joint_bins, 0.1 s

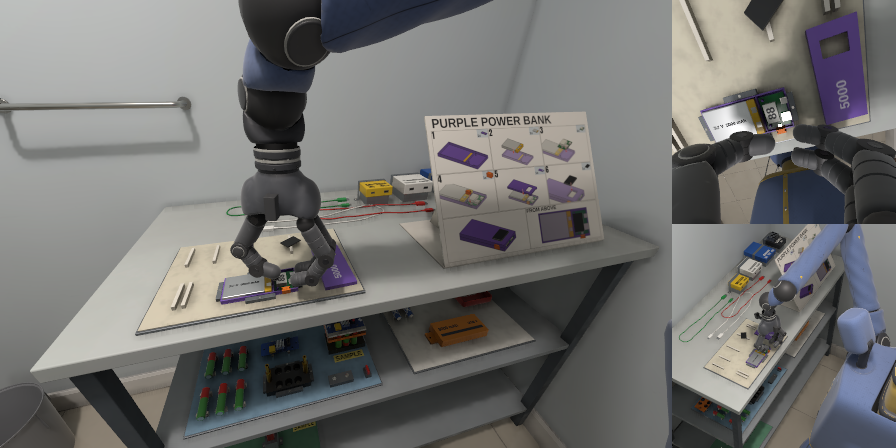R joints 148 27 -111 130 -56 46 -54, 473 -25 43, -6 3 -100, -32 -95 -1, 19, tips 0 -22 159, 15 19 160, -15 20 160. Torso joints 289. Base. Head -14 28. Camera 142 -25 313, 86 -21 -47, -24 -97 0

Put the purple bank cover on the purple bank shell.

130 128 125 127 125 128 118 88 128 126 130 128 129 130 128 130 130 128 128 128 128 128 128
